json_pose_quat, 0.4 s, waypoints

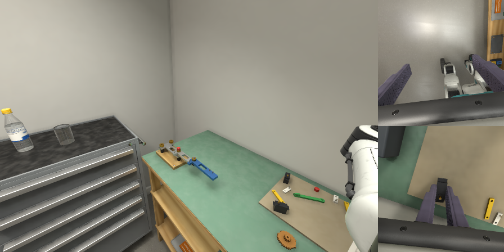R -92 -772 83, 0 0 -100, 98 22 0, 19. L 409 163 319, 0 0 -100, 0 -100 0, 128. Base. Head -40 25. Camera 141 -59 561, 70 -58 -42, -64 -77 0
{"right": {"position": [-0.092, -0.772, 0.083], "rotation": [0.000, 0.625, 0.781, -0.002], "gripper": 0.019}, "left": {"position": [0.409, 0.163, 0.319], "rotation": [0.000, -1.000, -0.001, 0.000], "gripper": 0.128}, "base": [0.000, 0.000, 0.000], "head": [-0.696, 0.437]}

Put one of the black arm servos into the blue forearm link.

{"right": {"position": [-0.016, -0.736, 0.093], "rotation": [0.000, 0.395, 0.919, 0.003], "gripper": 0.000}}
